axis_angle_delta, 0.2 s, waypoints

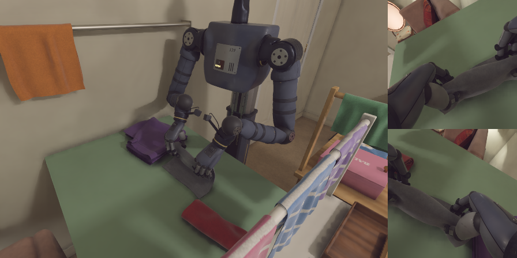R 398 -14 879, -11 26 -96, 98 -12 -14, 19, tips 16 29 125, 21 64 125, 4 64 125, -13 60 122, -27 60 109. L 416 124 880, -16 -22 -96, -98 11 14, 10, tips 17 -37 123, 21 -63 125, 4 -62 125, -13 -59 122, -28 -59 109. Base. Camera 905 490 1441, -65 -55 -53, -66 75 3

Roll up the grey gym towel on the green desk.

right position: -1.0 0.1 -0.9; rotation: 0.02 1.00 0.01 1.4; gripper: 0.5; thumb: 0.0 1.0 -0.2; index: 0.0 -0.4 -0.1; middle: 0.0 -0.2 -0.1; ring: 0.0 -0.2 0.0; little: 0.0 0.0 0.0
left position: -1.1 0.1 -1.0; rotation: -0.04 0.95 -0.32 1.5; gripper: 0.1; thumb: 0.0 -1.1 -0.4; index: -0.1 0.8 -0.2; middle: 0.0 0.4 -0.2; ring: 0.0 0.0 0.0; little: 0.0 0.0 0.0
